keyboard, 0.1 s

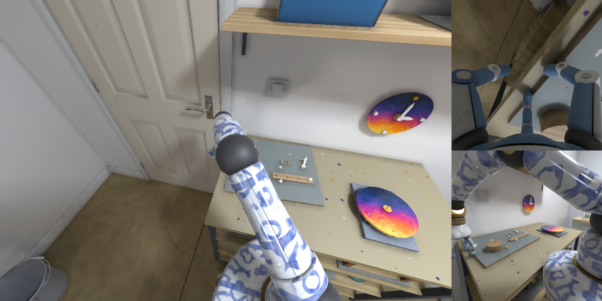R -7 674 544, 1 100 0, 98 -1 -18, 60, tips 0 -37 139, 33 20 139, -33 21 140. Base. Camera 685, 0 74 67, 100 0 0

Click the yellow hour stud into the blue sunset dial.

> index 0 1 0
